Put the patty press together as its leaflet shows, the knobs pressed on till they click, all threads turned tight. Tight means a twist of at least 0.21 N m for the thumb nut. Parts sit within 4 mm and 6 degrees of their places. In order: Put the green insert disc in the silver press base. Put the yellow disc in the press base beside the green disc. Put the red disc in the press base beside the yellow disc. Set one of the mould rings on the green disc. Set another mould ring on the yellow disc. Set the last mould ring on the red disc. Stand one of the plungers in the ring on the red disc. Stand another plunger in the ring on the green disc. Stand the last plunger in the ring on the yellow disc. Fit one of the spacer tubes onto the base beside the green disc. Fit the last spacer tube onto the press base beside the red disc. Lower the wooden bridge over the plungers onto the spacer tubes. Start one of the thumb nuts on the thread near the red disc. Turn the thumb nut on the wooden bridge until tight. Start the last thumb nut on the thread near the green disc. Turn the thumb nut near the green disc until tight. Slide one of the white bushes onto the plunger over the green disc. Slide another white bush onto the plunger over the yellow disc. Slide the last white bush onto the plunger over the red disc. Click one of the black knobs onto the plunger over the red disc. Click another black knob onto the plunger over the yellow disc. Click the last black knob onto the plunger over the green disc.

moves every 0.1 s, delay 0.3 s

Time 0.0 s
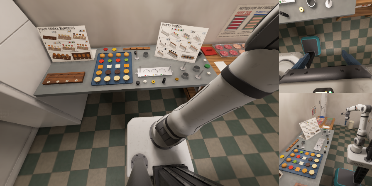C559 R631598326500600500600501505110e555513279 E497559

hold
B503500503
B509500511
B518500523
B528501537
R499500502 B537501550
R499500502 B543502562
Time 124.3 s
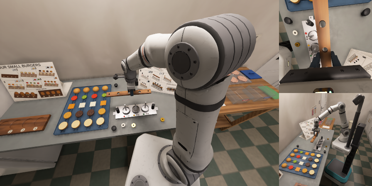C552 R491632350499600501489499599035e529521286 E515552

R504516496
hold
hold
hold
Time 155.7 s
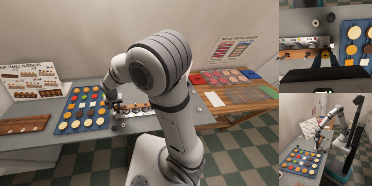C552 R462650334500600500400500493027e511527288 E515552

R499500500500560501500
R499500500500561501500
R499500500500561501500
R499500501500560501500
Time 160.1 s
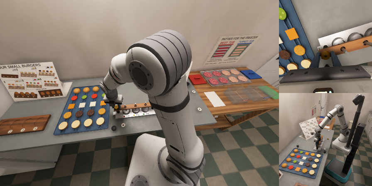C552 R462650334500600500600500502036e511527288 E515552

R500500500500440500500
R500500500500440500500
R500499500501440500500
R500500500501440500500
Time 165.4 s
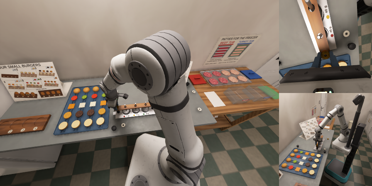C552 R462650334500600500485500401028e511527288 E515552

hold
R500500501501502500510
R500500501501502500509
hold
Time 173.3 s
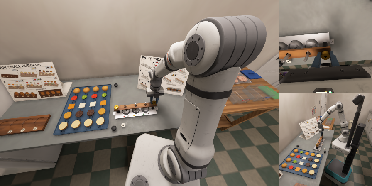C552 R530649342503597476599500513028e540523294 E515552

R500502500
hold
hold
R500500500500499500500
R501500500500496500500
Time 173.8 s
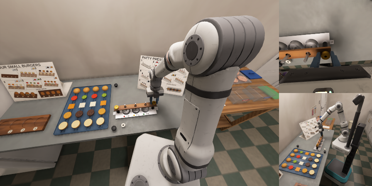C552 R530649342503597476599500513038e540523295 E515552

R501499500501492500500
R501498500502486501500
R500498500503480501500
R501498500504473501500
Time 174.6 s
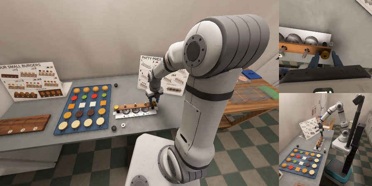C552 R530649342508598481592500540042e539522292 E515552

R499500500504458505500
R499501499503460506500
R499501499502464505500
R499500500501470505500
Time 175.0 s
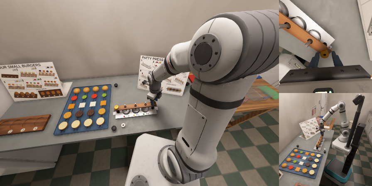C552 R531648342509599494556500583042e540519286 E515552

R499500500500476504500
R500500499500483503500
R500500499500489501500
hold
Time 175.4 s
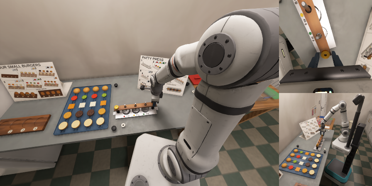C552 R530648342503600500508500600042e541518283 E515552

R500500500500498500500
hold
hold
hold
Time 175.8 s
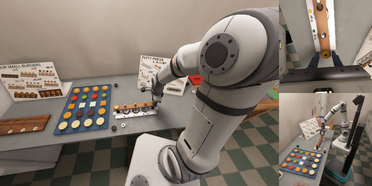C552 R530648341501600500491500600042e542518282 E515552

R500501500
R500503500500500500472
hold
hold
hold
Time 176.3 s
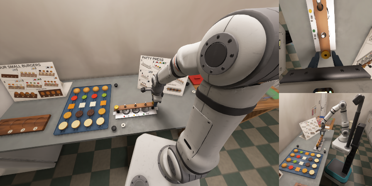C552 R530649342500600500490500600042e542518283 E515552

hold
hold
R500499500500522500500
R500499500500544501500
R500500500500556501500
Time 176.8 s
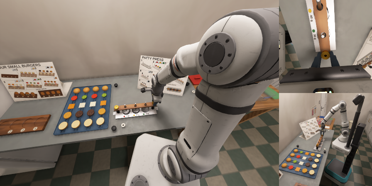C552 R530649342500600500490500600028e541518283 E515552

R500500500500557501500
R500500500500557501500
R500500500500556501500
R500500500500556501500
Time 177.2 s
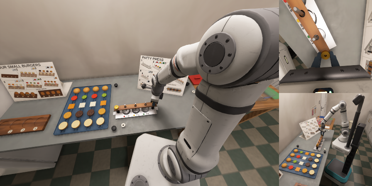C552 R530649342500600500538500593028e542518283 E515552

R500500500500557501500
R500500500500557501500
R500500500500557501500
R501500500500557501500
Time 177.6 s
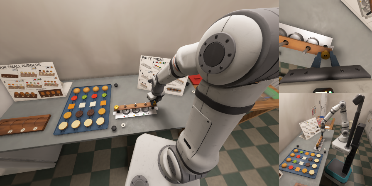C552 R530649341500600500592499538028e542518283 E515552

R501500500500556501500
R501500500501556501500
R501500500501557501500
R501500500501557501500
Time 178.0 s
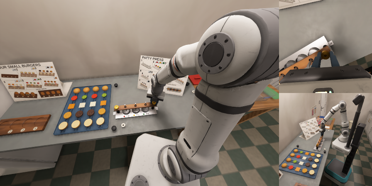C552 R530649341501600500592499460028e541518284 E515552

R501500500501557501500
R501500500501557501500
R501500500501557500500
R501500500500557500500
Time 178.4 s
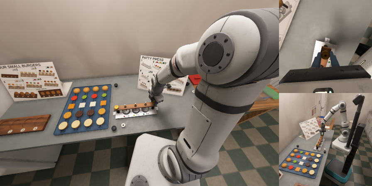C552 R530649342500600500536499407028e542518284 E515552

R501500500500556500500
R501500499500556500500
R501500499500553500500
R501500499500535500500
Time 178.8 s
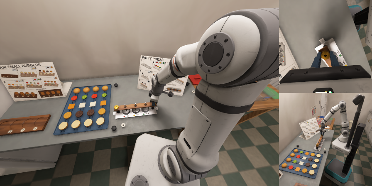C552 R530649342500600500458500409028e542519284 E515552

hold
R501500499500503500500
hold
hold
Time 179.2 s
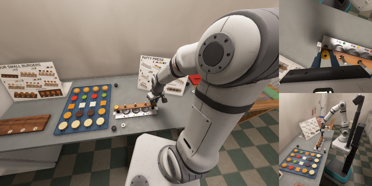C552 R530649342500600500410500455028e542519284 E515552

R501500499500499500500
R501500499500499500510
R501500499500499500508
hold
hold
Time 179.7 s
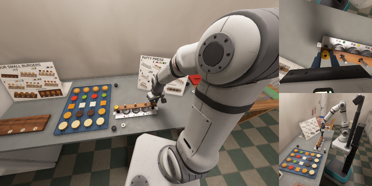C552 R530649342500600500409500458028e542519284 E515552

R500499500500487500500
R500499500500465500500
R500499500500447500500
R500500500500441500500
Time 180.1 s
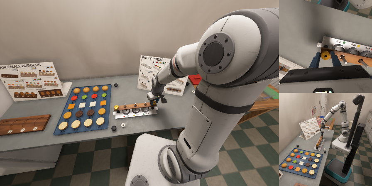C552 R530649341500600500410500457036e542518284 E515552

R500500500500440500500
R500500500500440499500
R500500500500439499500
R500500500500440500500
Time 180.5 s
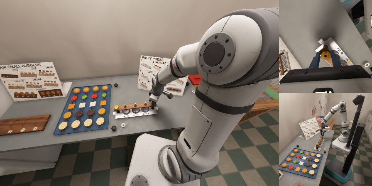C552 R530649341500600500461500408036e542518283 E515552

R500500500500440500500
R500499500500440500500
R499499500500439500500
R500500500500440500500
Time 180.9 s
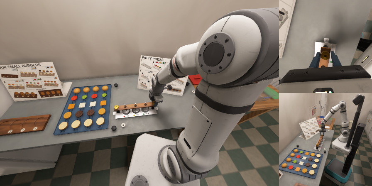C552 R530649342500600500543500410036e542518283 E515552

R500500500500440499500
R500500500500440499500
R500499500500440500500
R501500500500440500500
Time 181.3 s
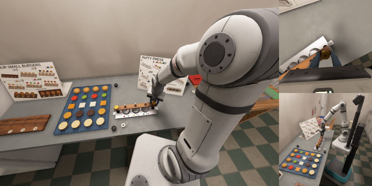C552 R530649342500600500596500472036e542518283 E515552

R500500500500440500500
R500500500500439499500
R500499500500439499500
R500499500500440499500
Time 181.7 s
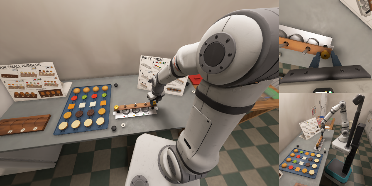C552 R530649342500600500585500553036e542518283 E515552

R500500500500440500500
R500500500500440500500
R500500499500440500500
R500500499500440500500
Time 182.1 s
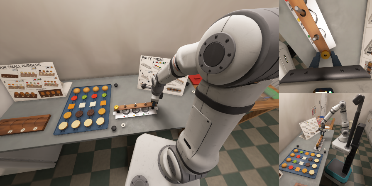C552 R530649342500600500516500599036e541518283 E515552

R500500500500440500500
R500500500501440500500
R500499500501452500478
R500499500500475500500
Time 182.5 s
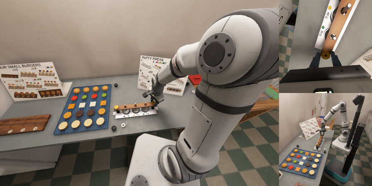C552 R530649342500600500429500570036e542518284 E515552

hold
R500500500500499500500
hold
hold
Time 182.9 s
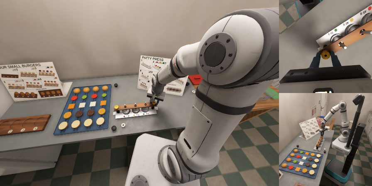C552 R530649342500600500406500534030e542518283 E515552

R501500499500513500500
R501500499500536500500
R500500499500553500500
R500501499500560500500
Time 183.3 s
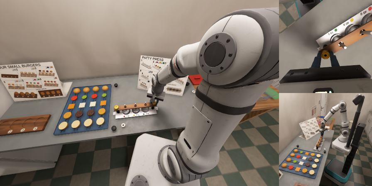C552 R530649342500600500406500534028e542518283 E515552

R500501499500561500500
R500501499500561501500
R500501500500561501500
R500501500500561501500
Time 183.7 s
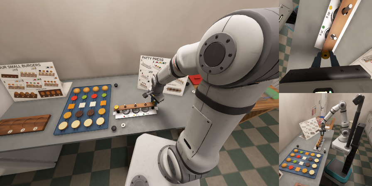C552 R530649342500600500452500588028e541518283 E515552

R500501500500560500500
R500501500500560500500
R500501500500561501500
R500501500500561501500
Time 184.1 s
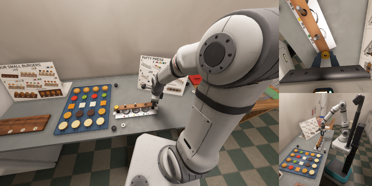C552 R530649342500600500534500594028e542518283 E515552

R500501500500561501500
R500501500500561501500
R500501500500561501500
R501501500500560501500
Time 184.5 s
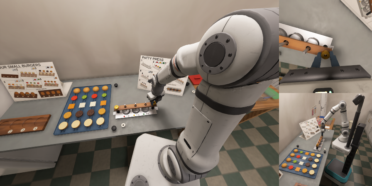C552 R530649342500600500596500527028e542518283 E515552

R501501500500560501500
R501501500500561501500
R501501500500561501500
R501501500500561501500
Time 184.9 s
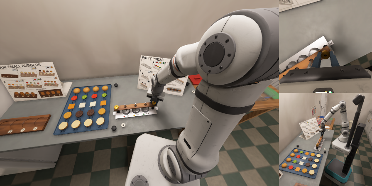C552 R530649342500600500584500446028e542518283 E515552

R501501500501561500500
R501501500500561500500
R501501500500561500500
R501501500500561500500
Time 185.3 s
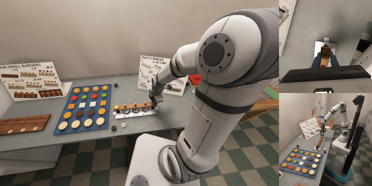C552 R530649342500600500526500403028e542518284 E515552

R501501500500560500500
R501501500500560500500
R501501500500548500500
R501501499500526500500
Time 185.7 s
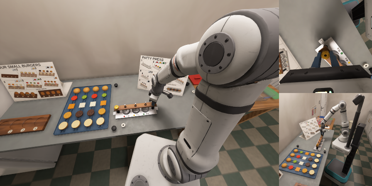C552 R530649342500600500445500417028e542518284 E515552

hold
hold
hold
R501500499500500500510
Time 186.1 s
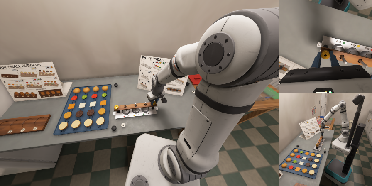C552 R530649342500600500410500457028e542518284 E515552

R501500499500500500508
hold
hold
hold
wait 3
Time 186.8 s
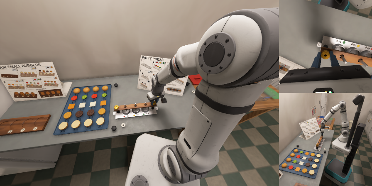C552 R530649341500600500410500457032e542518283 E515552

R500500501500487500500
R500500500500465500500
R500500500500448500500
R500500500500441500500
R500500500500440500500
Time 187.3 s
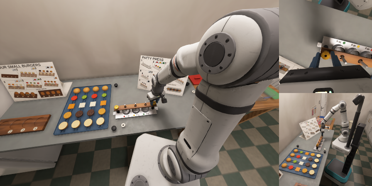C552 R530649342500600500412500452036e541518283 E515552

R500500500500439500500
R500500500500439499500
R500500500500440499500
R500500500500440500500
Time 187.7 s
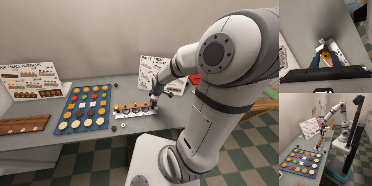C552 R530649342500600500471500404036e542518284 E515552

R500500500500440500500
R500500500500440500500
R500500500500440500500
R500500500500440500500
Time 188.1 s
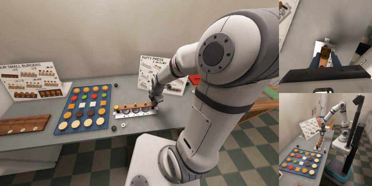C552 R530649342500600500553500415036e542518284 E515552

R500499500500440499500
R500499500500439499500
R500500500500439500500
R500500500500440500500
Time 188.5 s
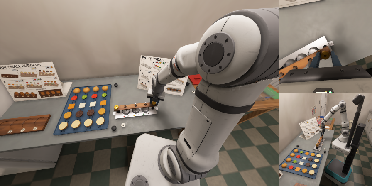C552 R530649342500600500598500483036e542518284 E515552

R500500500500440500500
R500500500500440499500
R500500500500440499500
R500500500500440500500
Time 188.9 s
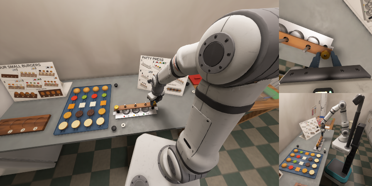C552 R530649342500600500578500563036e541518284 E515552

R500500499500440500500
R500500499500440500500
R500499500501440500500
R500499500501440500500
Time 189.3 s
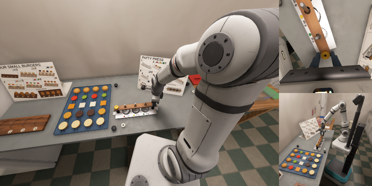C552 R530649342500600500505500600036e541519284 E515552

R500500500500440499500
R500500500500452499478
R500500501500474500500
hold
